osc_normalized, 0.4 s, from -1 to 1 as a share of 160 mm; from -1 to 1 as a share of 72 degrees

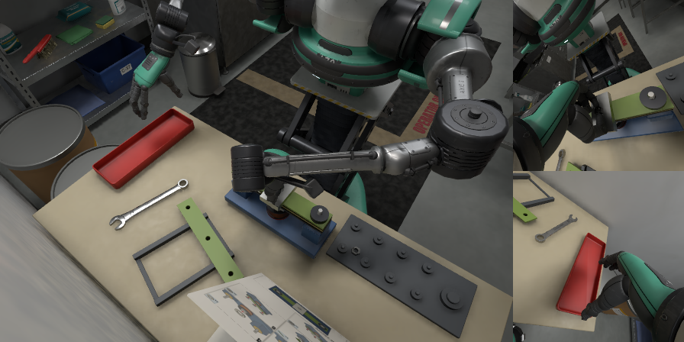R 404 -341 956, 0 2 -100, 98 -19 -1, 96, tips 15 -12 123, 21 106 124, 4 106 125, -13 107 122, -28 104 102. L 443 73 954, 0 1 -100, 97 25 0, 7, tips 17 -31 107, 18 -61 108, 6 -43 74, -10 -40 66, -22 -40 60. Base. Camera 772 282 1542, -46 -38 -80, -60 80 -3

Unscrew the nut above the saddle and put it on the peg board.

[0.000, 0.000, 0.000, 0.000, 0.000, 0.000, -1.00, 0.000, 0.000, 0.000, 0.000, 0.000, 0.000, 0.000, 0.000, 0.000, 0.000, 0.000, 0.000, 0.000, 0.000, 0.000, 0.009, 0.005, -0.005, 0.003, 0.000, 0.496, 1.00, 0.005, -0.053, -0.029, 0.014, 0.050, -0.034, 0.000, 0.004, -0.015, 0.000, 0.001, -0.017, -0.002, -0.001, -0.015, 0.000, 0.000, 0.000]
